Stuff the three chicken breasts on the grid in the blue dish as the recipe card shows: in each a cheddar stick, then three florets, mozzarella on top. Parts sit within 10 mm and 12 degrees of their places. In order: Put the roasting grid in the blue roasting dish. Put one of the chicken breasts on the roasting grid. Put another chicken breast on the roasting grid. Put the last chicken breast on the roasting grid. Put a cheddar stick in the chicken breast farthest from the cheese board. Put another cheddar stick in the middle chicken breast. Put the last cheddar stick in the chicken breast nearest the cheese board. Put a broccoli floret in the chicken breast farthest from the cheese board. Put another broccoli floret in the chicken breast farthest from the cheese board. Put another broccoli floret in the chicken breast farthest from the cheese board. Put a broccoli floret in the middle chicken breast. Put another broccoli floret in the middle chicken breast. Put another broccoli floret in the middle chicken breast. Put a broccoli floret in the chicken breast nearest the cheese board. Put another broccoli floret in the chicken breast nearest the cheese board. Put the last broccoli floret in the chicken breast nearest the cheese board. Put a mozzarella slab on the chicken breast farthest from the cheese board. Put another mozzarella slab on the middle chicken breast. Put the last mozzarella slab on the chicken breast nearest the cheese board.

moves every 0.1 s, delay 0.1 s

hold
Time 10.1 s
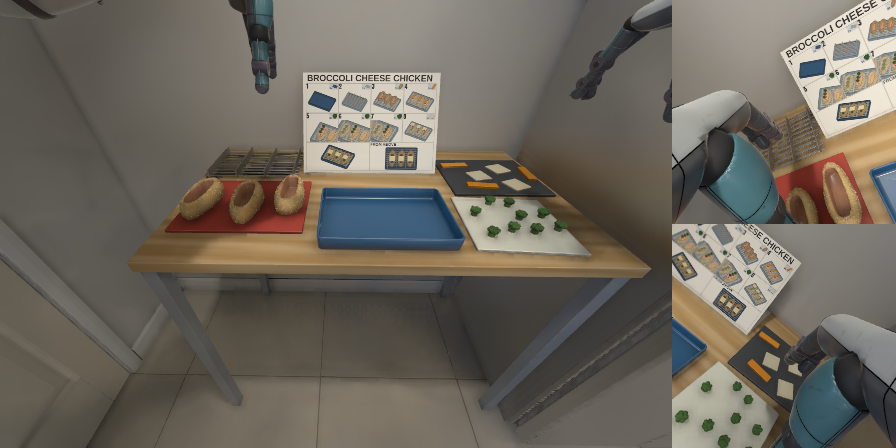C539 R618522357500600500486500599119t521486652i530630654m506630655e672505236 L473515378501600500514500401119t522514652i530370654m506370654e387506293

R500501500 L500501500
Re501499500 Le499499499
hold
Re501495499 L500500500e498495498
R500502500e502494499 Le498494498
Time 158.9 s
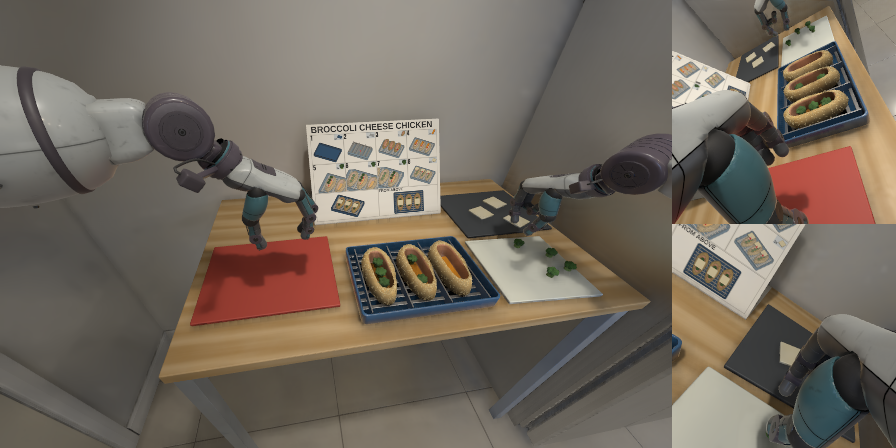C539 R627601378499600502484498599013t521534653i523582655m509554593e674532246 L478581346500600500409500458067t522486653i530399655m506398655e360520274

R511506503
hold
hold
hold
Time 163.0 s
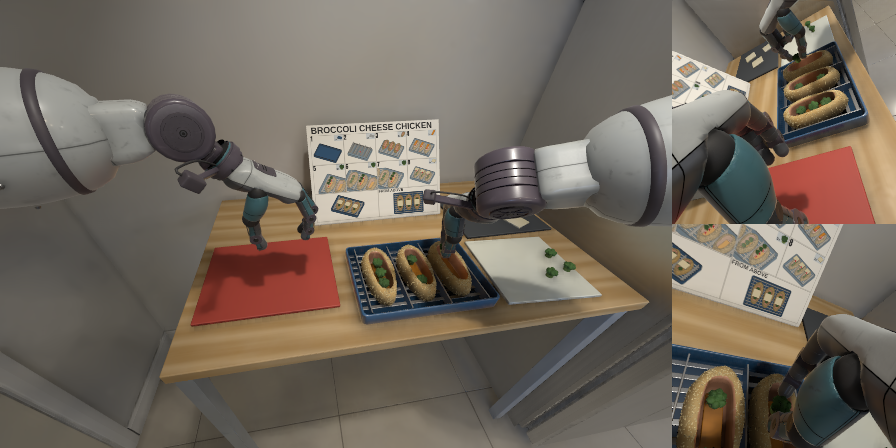C539 R568599356500600500528500596009t522537653i523578655m509555581e654501277 L478582346500600500409500458067t522486653i530399655m506398655e360520274

R467501488500506500500
R478501492500504500500
R489500496
R497500499499500501500
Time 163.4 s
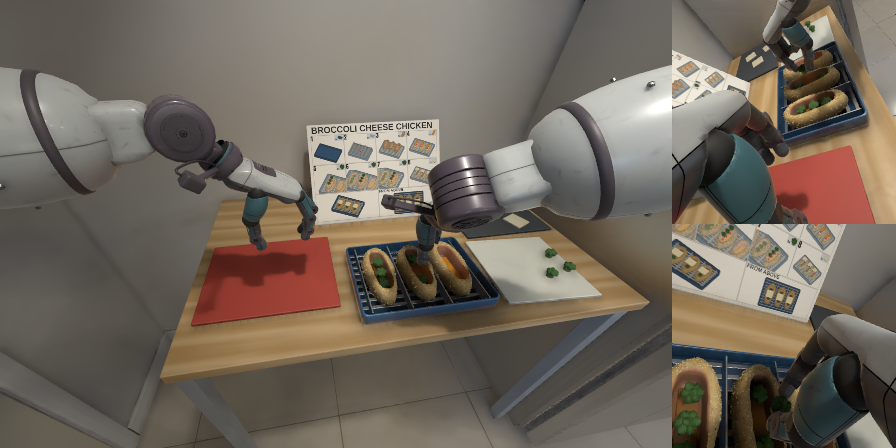C539 R553600351501600500537499593009t522537653i523578655m509555581e641493290 L478582346500600500409500458067t522486653i530399655m506398655e360520274

hold
hold
R500507501500501500500
R500515501
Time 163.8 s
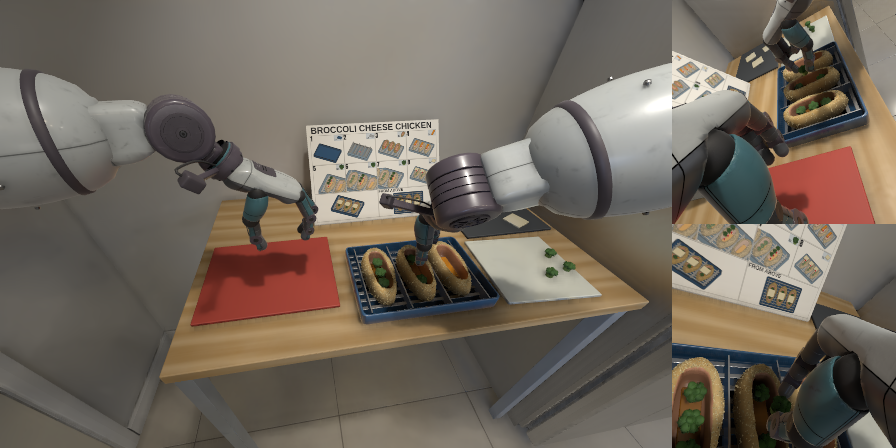C539 R553600351500600500537500593009t522537653i523578655m509555581e640493291 L478582346500600500409500458067t522486653i530399655m506398655e360520274

R500518501
R500514501501500500500
R500508500
hold
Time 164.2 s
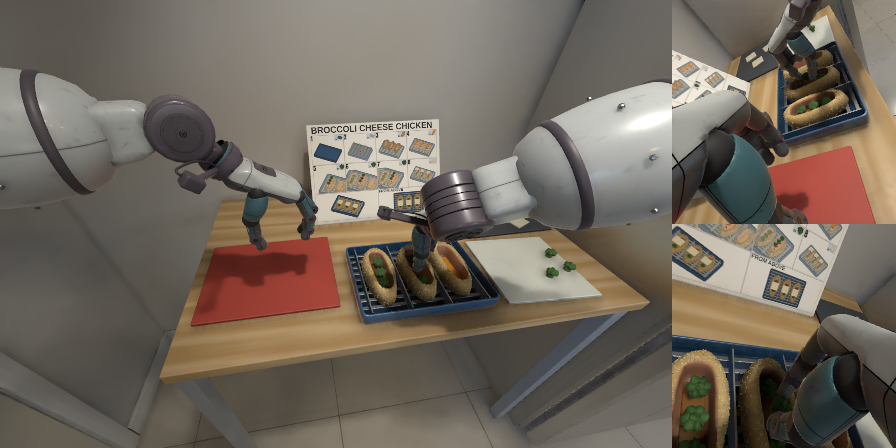C539 R553606351500600500538500592009t522537653i523578655m509555581e638495294 L478582346500600500409500458067t522486653i530399655m506398655e360520274

hold
hold
Rt500505499i501495499
Rt500502500i500498500
R500499500t500499500i500501500
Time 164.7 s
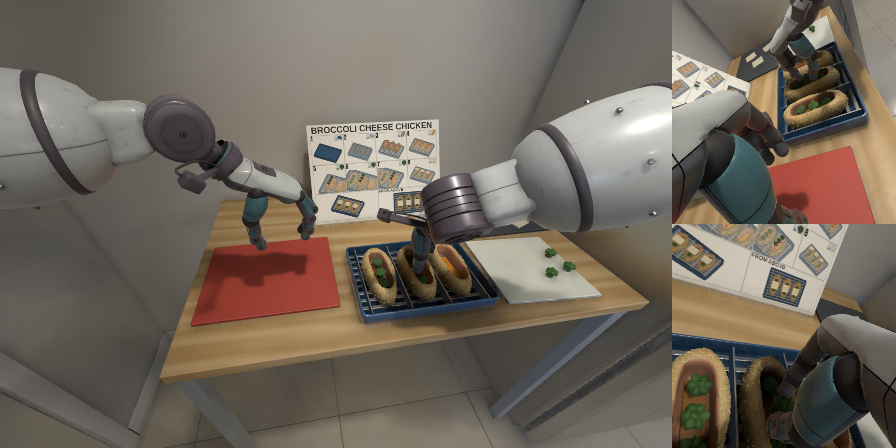C539 R553607351500600500538500592009t522537653i523579655m509555581e638496294 L478582346500600500409500458067t522486653i530399655m506398655e360520274

hold
Rt500499500i500501500
Rt500499500i500501500
Rt500497500i499502500
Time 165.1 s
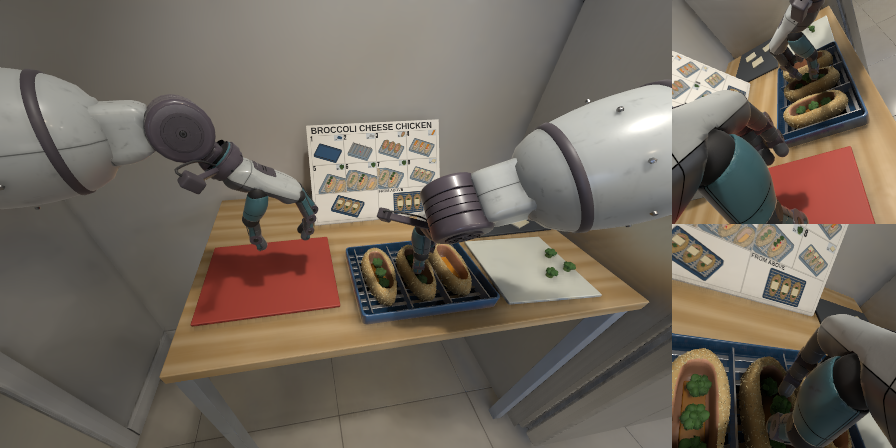C539 R553606351500600501538500592011t522536653i523580655m509555581e638496294 L478582346500600500409500458067t522486653i530399655m506398655e360520274

hold
Ri500501500
hold
R500499500
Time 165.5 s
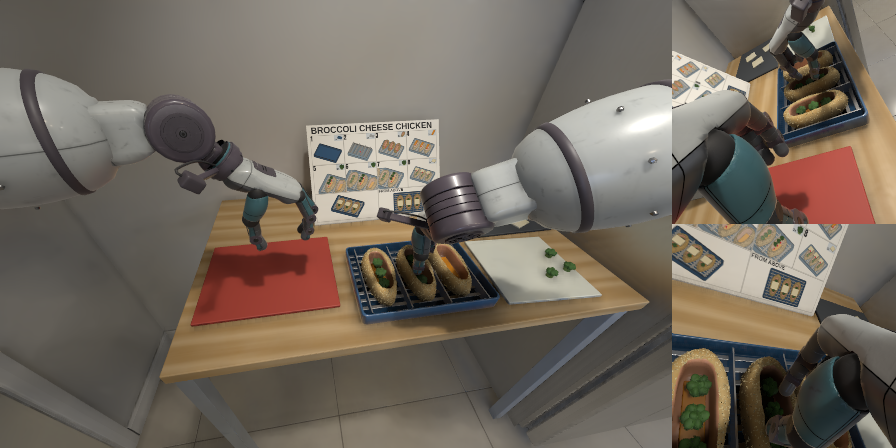C539 R553606351500600500538500592015t521533653i523582655m509555581e638496294 L478582346500600500409500458067t522486653i530399655m506398655e360520274

R501490500
R503481500m500500504
R515478500500501500500t500501500m500500507
R530480500500502500500m500498506
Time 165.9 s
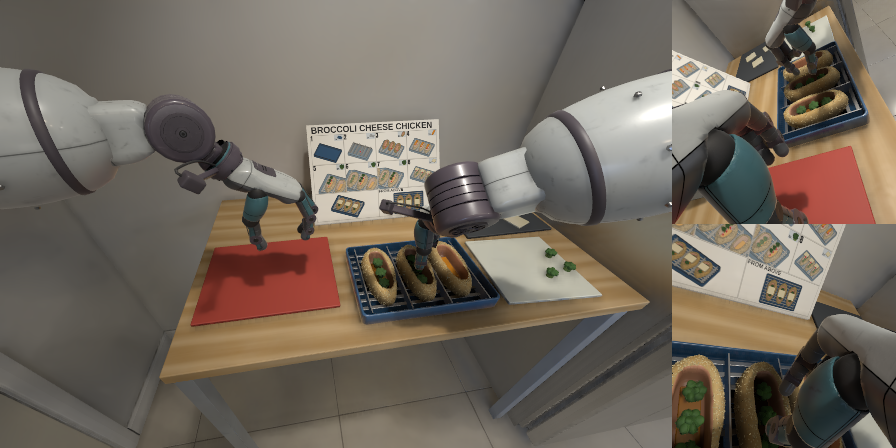C539 R554601351500600501538499592015t522533653i523582655m509554583e639494292 L478582346500600500409500458067t522486653i530399655m506398655e360520274

R543488501499503500500m500498505
R550495501499503500500m500499504e539523460
R553500502500503499500m499502504e540531458
R553501502500503499500m499501502
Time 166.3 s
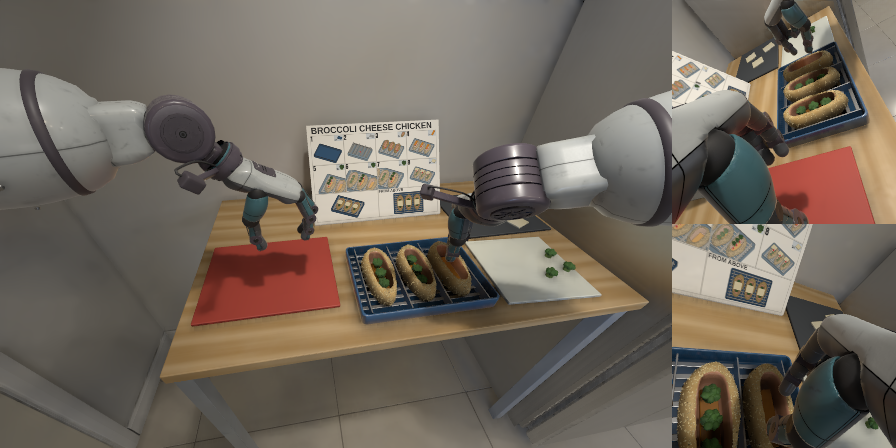C539 R572597352500600500542500591013t522534653i523582655m509553590e653499277 L478582346500600500409500458067t522486653i530399655m506398655e360520274

R552501501500503500500m500501502
R551500501500503500500
R552501501500503499500
R552502501500503499500
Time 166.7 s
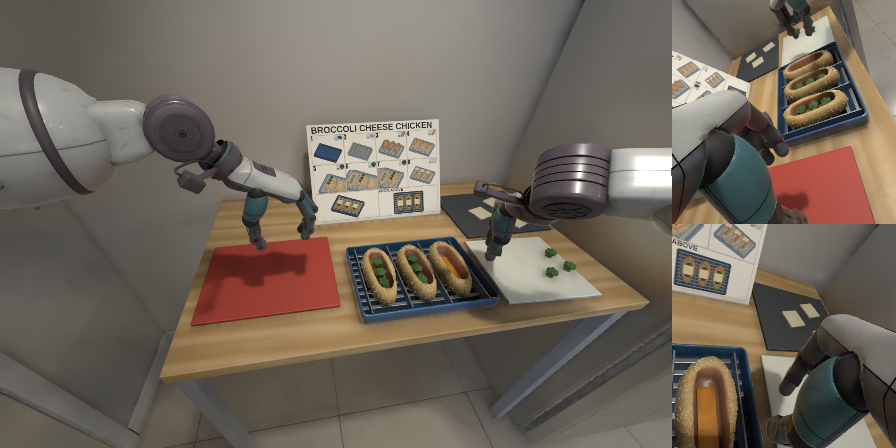C539 R594597352499600500545500589014t522534653i523582655m509554592e668515258 L478582346500600500409500458067t522486653i530399655m506398655e360520274

R552502501500503499500
R552502501500503499500
R551504501500503499500e506563467
R550507501500503499500e502555470
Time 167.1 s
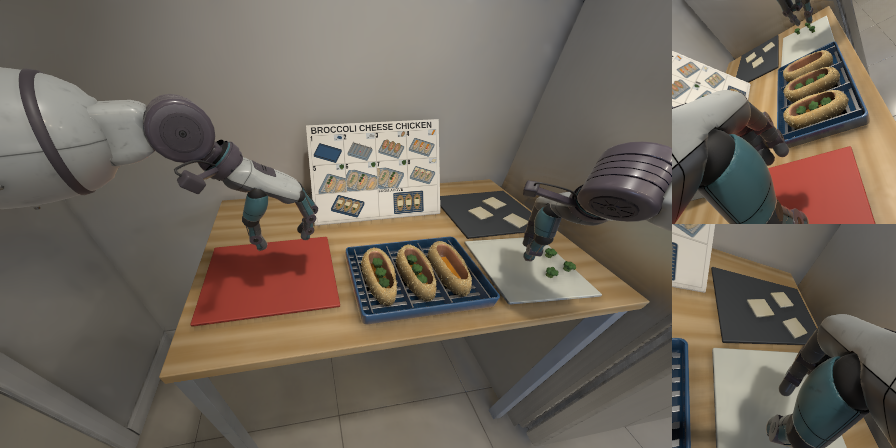C539 R615598353499600500549500587014t522534653i523582655m509554592e675540241 L478582346500600500409500458067t522486653i530399655m506398655e360520274

R545510500e499542475
R539513500500502499500
R528512501500502499500
R518510501
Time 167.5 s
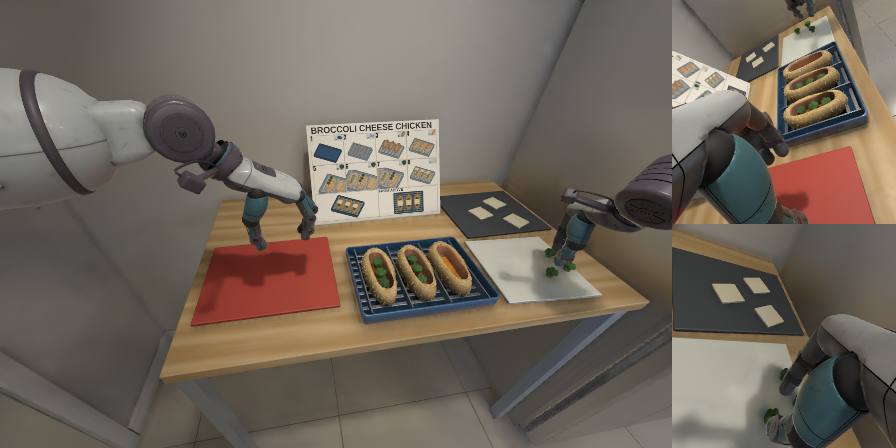C539 R632601353500600500551501586014t522534653i523582655m509554592e675560230 L478582346500600500409500458067t522486653i530399655m506398655e360520274

R509505500
hold
hold
hold
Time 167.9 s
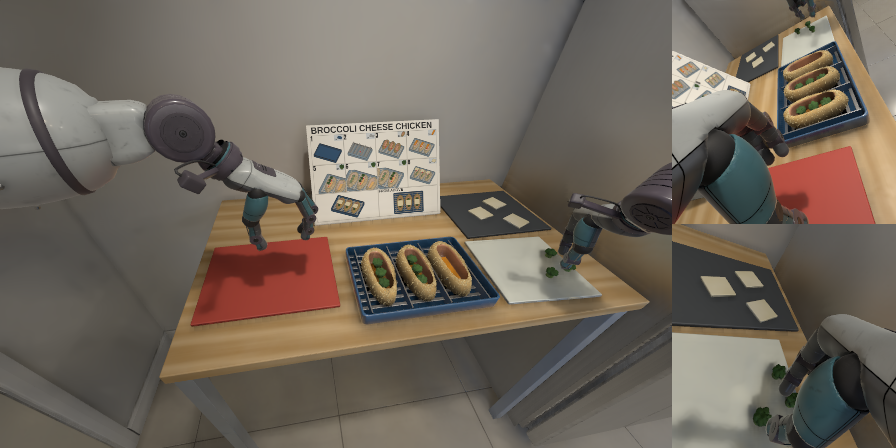C539 R637604353500600499552500585014t522534653i523582655m509554592e675564227 L478582346500600500409500458067t522486653i530399655m506398655e360520274

R499509501500501500500t500499500i500501500
R499518502t500496500i499504500
R499524501501500500500t500494500i499506500
R500525500501500500500
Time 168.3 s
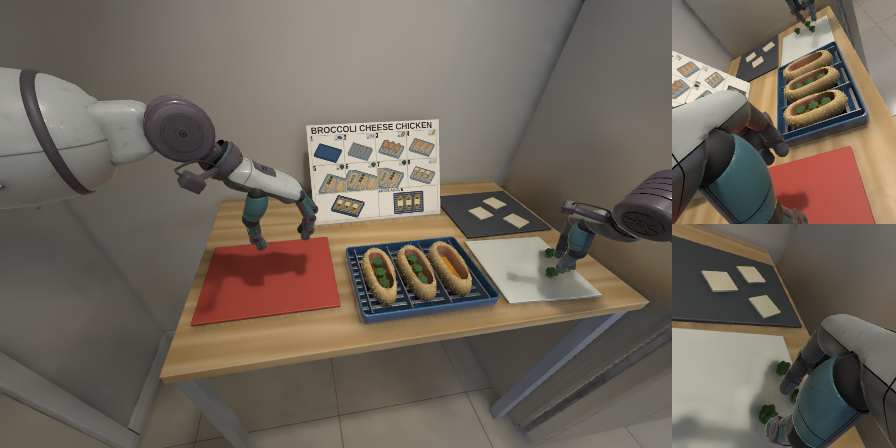C539 R636609353500600500553500585017t521532653i523584655m509554592e675563228 L478582346500600500409500458067t522486653i530399655m506398655e360520274

R500522500
R500516500
R500509500
hold
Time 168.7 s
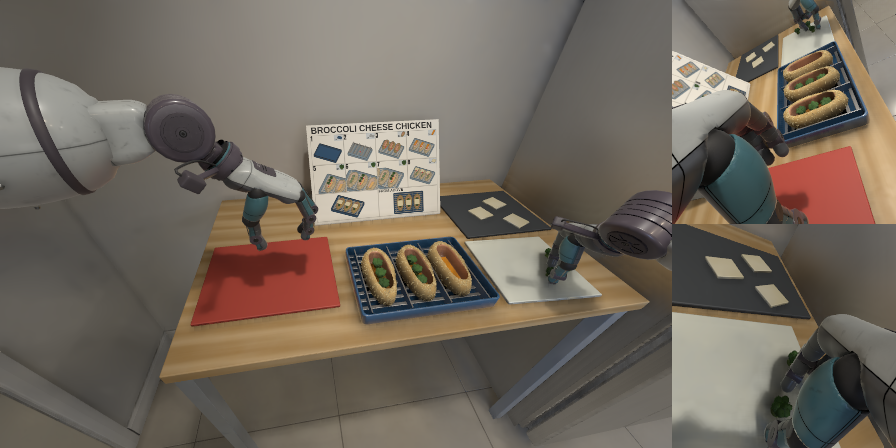C539 R636617353500600500553500585023t521528653i522588655m509554592e675565227 L478582346500600500409500458067t522486653i530399655m506398655e360520274

hold
hold
Rt500506500i501495500
R501499499t500507500i501493500
Rt500507500
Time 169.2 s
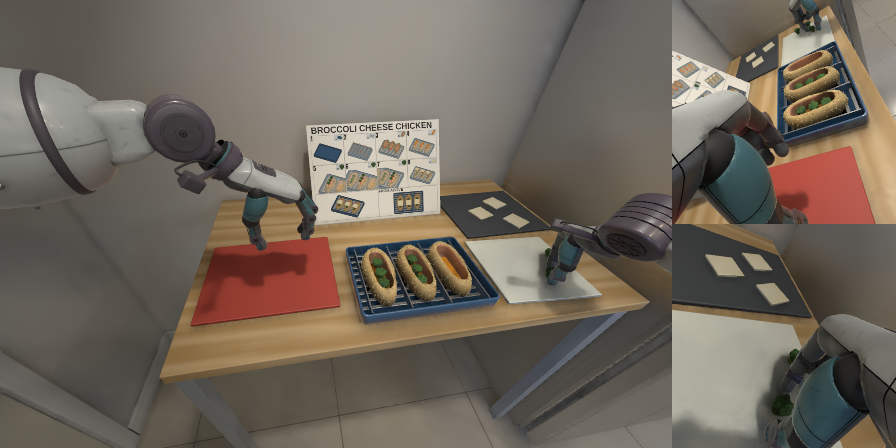C539 R636617353500600500553500585019t522530654i523586655m509554592e675565226 L478582346500600500409500458067t522486653i530399655m506398655e360520274

Rt500505500i501493500
Rt500504500i501494500
Rt500504500i501494500
R500499500t500502499i500497499
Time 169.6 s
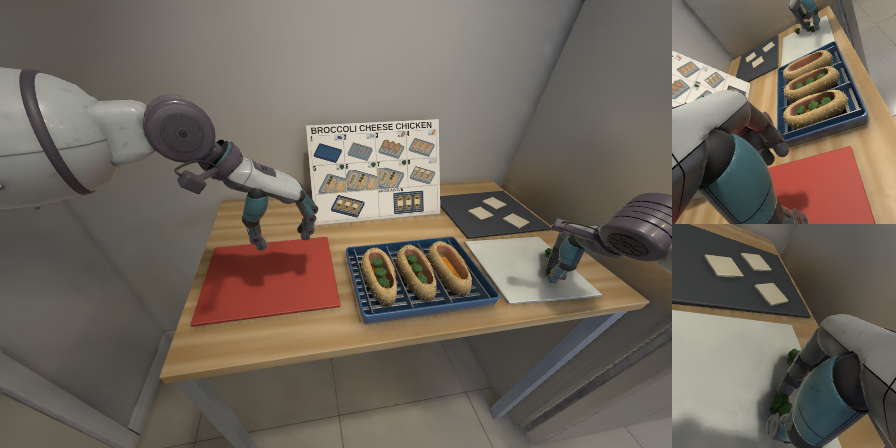C539 R637617353500600500553500585010t522536654i524579656m509554592e675566226 L478582346500600500409500458067t522486653i530399655m506398655e360520274

Rt500505498i500494498m500500498
Rt500506498i500494498m500499496
R500498500t501507498i501493498
R500491500m500500496
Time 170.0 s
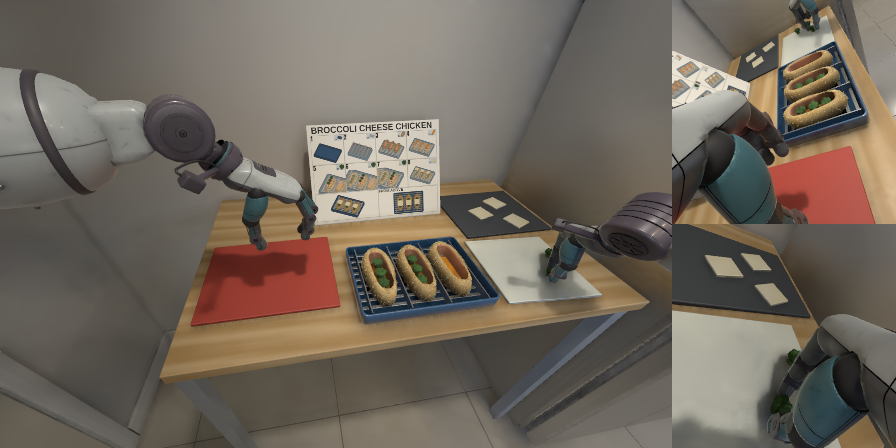C539 R637617353500600500553500585009t521536653i523578655m509554591e675566226 L478582346500600500409500458067t522486653i530399655m506398655e360520274

R500482500m500500496e501496501
R497470500500498501500t500506499m500500496e501494502
R492463500500496501500m500500496
R476465499500491500500
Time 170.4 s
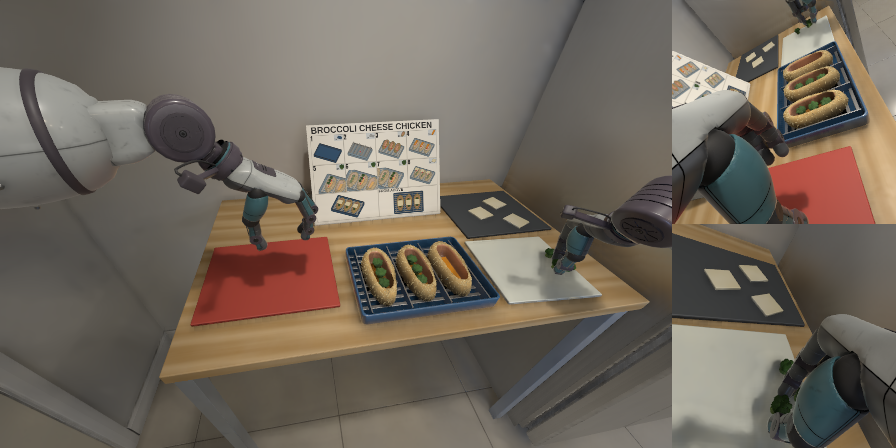C539 R636608353499600501551500586008t521536653i524577655m509554585e675565226 L478582346500600500409500458067t522486653i530399655m506398655e360520274

R459474499500486499500i501494499m500501497
R448486498500483499500
R444495498499482500500
R443500498499482501500
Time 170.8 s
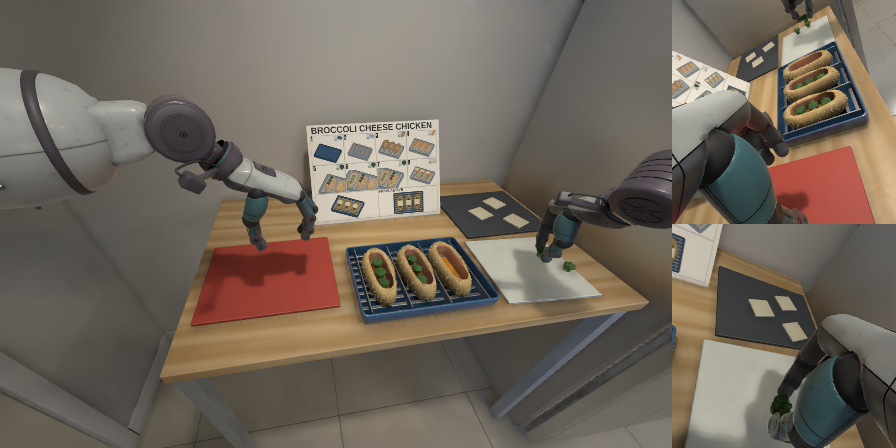C539 R618599352501600501533499594009t521537653i524577655m509555582e676558231 L478582346500600500409500458067t522486653i530399655m506398655e360520274

R443500498500482501500
R443501498500482501500
R443501498500483501500e494445530
R446502498500484502500e489450531
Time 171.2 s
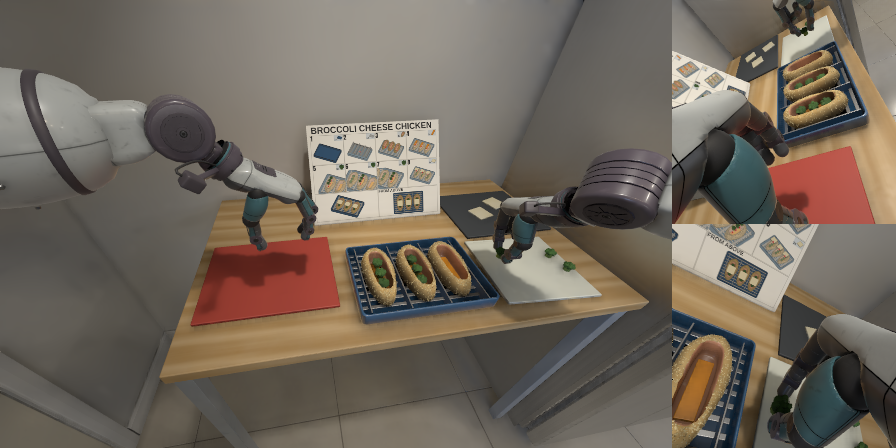C539 R595598351501600500508500600009t521537653i524577655m509555582e675538242 L478582346500600500409500458067t522486653i530399655m506398655e360520274

R451502498500485502500
R463500499500488502500
R474501499500492501500
R487501499500496501500
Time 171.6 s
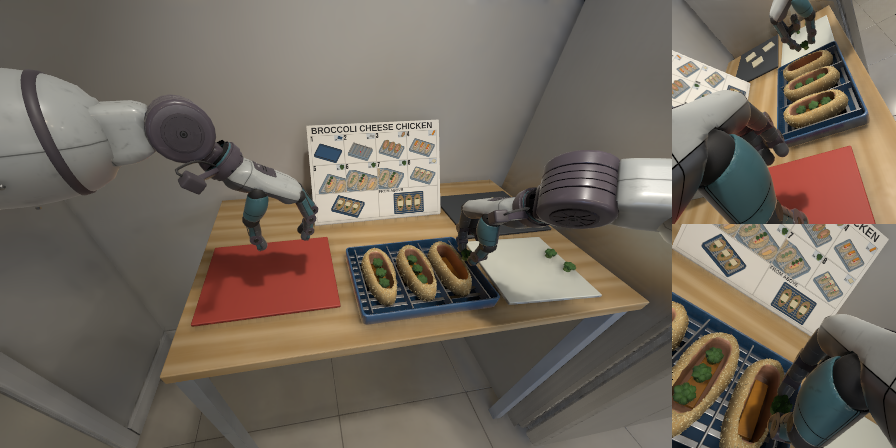C539 R577599350501600500489500599009t521537653i524577655m509555582e670519255 L478582346500600500409500458067t522486653i530399655m506398655e360520274

hold
hold
Rt502507499m500501499
R500501501
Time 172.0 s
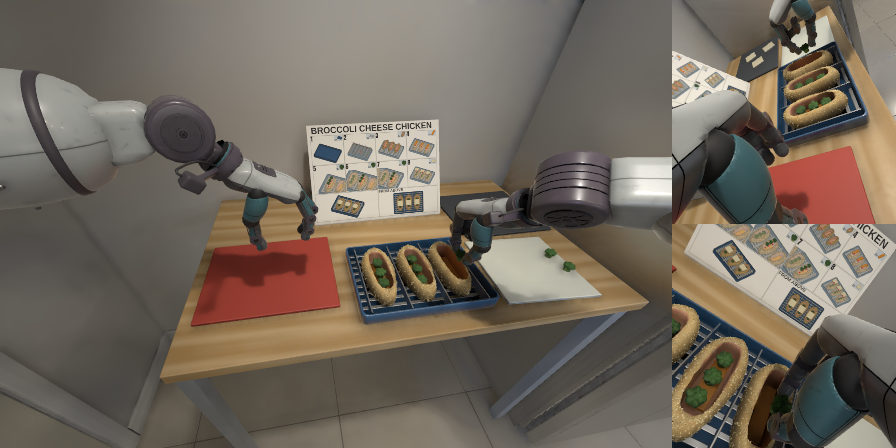C539 R575599350500600500486500599009t521537653i524577655m509555582e669516257 L478582346500600500409500458067t522486653i530399655m506398655e360520274

R499508501
R499516502500499501500
R499522501
R500522501
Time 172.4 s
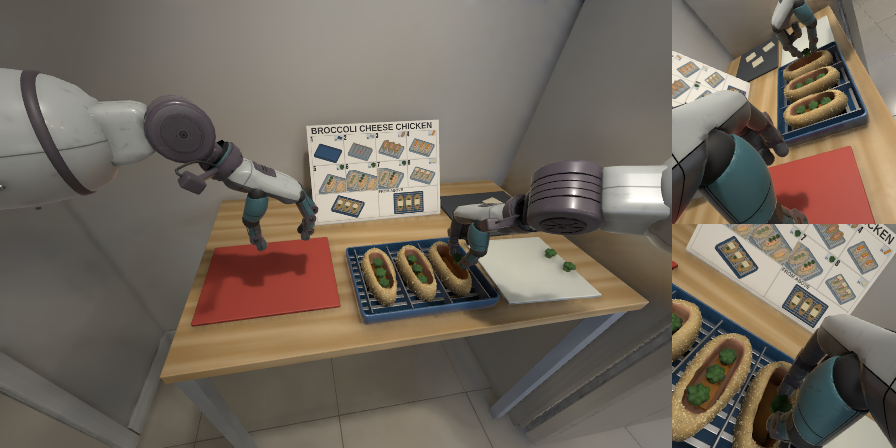C539 R574604351499600500486500599009t522537653i524578655m509556581e668516258 L478582346500600500409500458067t522486653i530399655m506398655e360520274

R500519500
R500513500
R500506500
hold
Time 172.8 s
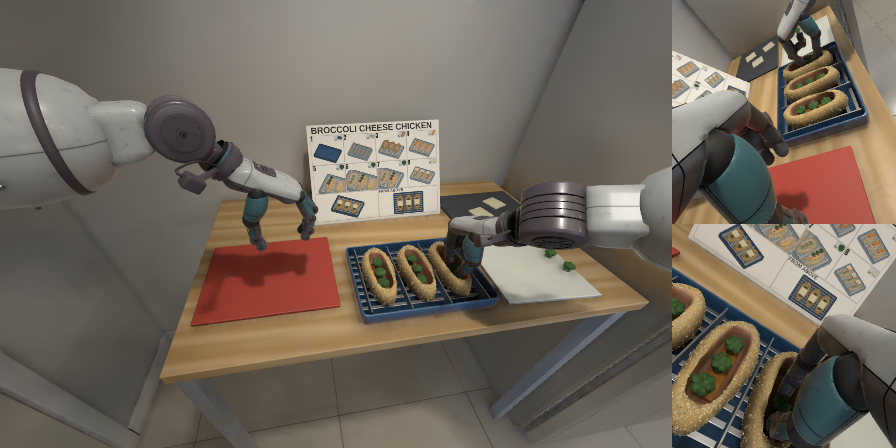C539 R574611351499600500486500599009t522537653i524578655m509556581e667517260 L478582346500600500409500458067t522486653i530399655m506398655e360520274

hold
R500500502497499499500t500504499i500495499
R499499504493499498500t500502500i500498500
R499498504490500498500t500499500i500501500
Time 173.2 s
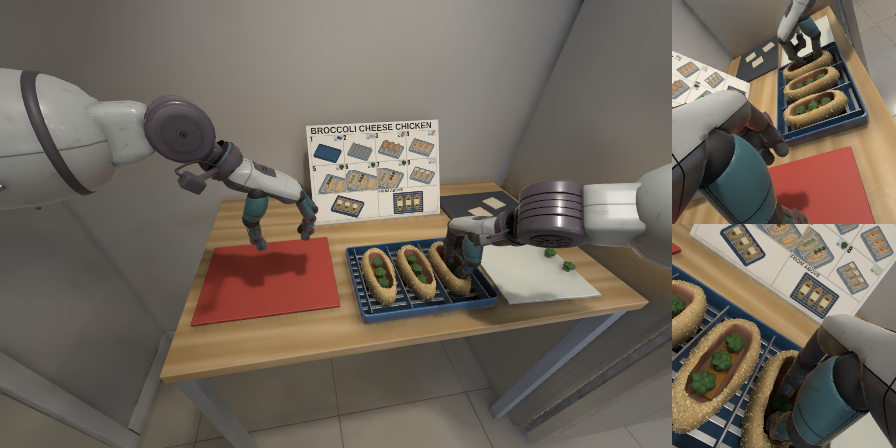C539 R574611351500600497485503599009t522537653i523578655m509556581e667516262 L478582346500600500409500458067t522486653i530399655m506398655e360520274

R499498502488500498500
R500497500485500498500t500499500
R500496498482500497500t500499500i500501500
R500496496482500497500t501497500i500503500
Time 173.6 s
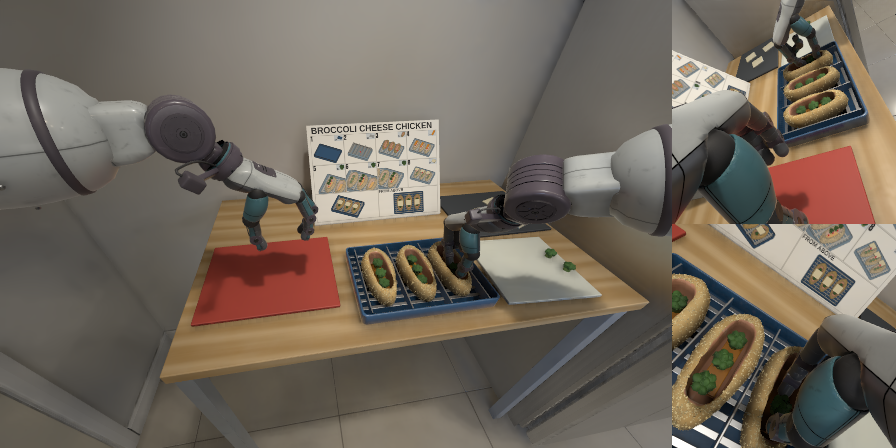C539 R574610351503598478485522596012t522535654i524579656m509556581e660506269 L478582346500600500409500458067t522486653i530399655m506398655e360520274

R499497495484500498500i500504500
R500498495488500499500t500498500m500500502
R500498495492500499500t499501500i499501500m500499506
R501497497m500499509
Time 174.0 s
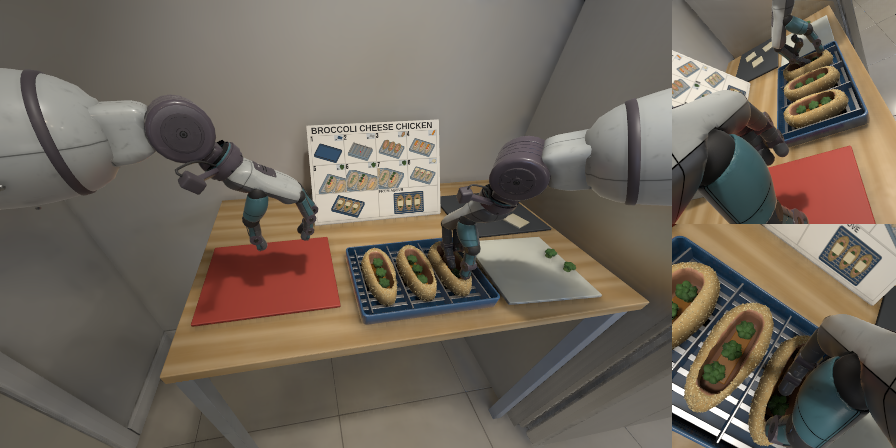C539 R575608348505591459486542590016t522533654i524583656m509556582e654498276 L478582346500600500409500458067t522486653i530399655m506398655e360520274

R500494499m499499508
R500486501i500499499m500499505
R503479501500501500500m500500503
R516476505503505500500m500500502
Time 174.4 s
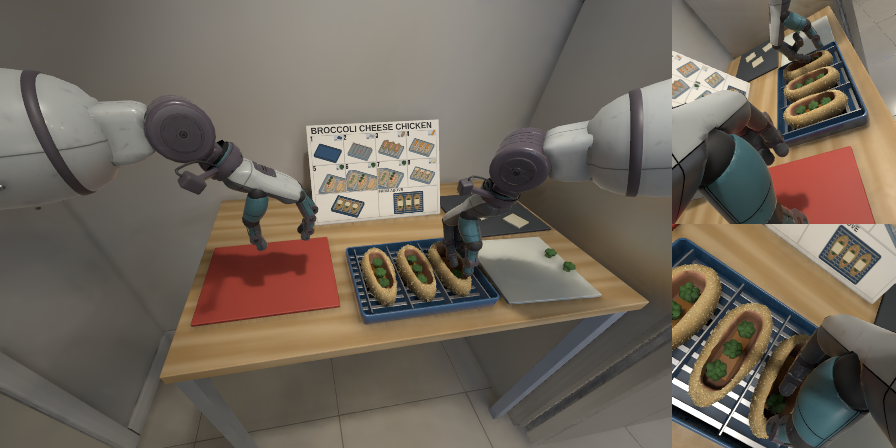C539 R575604348506590457486543589013t522534654i523582655m509554591e653497276 L478582346500600500409500458067t522486653i530399655m506398655e360520274

R531480508506509500500
R544487511508512501500e527523465
R551495513508513500500m500500501e528531465
R552500515509513499500
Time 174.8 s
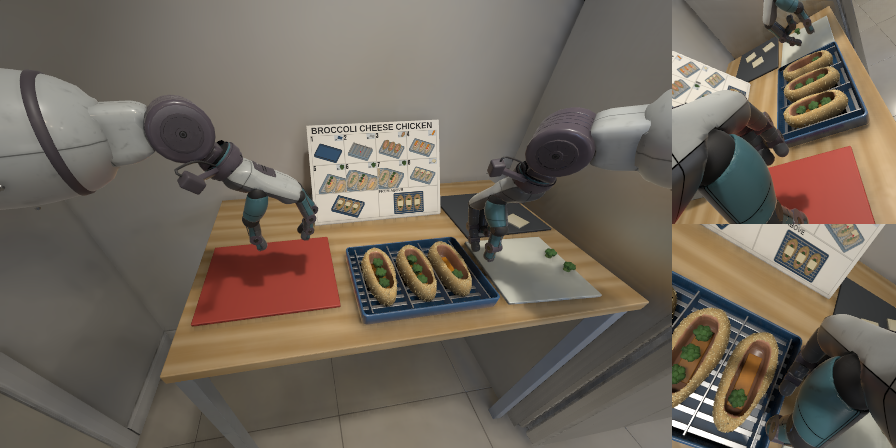C539 R588597352499594465499535594013t522534654i523582655m509554592e661501265 L478582346500600500409500458067t522486653i530399655m506398655e360520274

R551501515509514498500
R551501515509514498500
R551501514509513497500
R552501514508513497500
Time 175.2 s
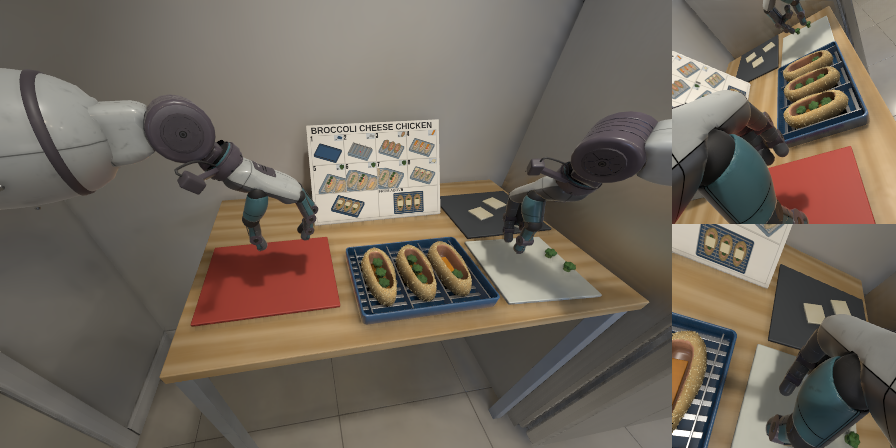C539 R607597358495597476516525596013t522534654i523582655m509554593e671516251 L478582346500600500409500458067t522486653i530399655m506398655e360520274

R551502514508513496500
R551504515509514496500
R549507515508514495500
R545511513507512495500
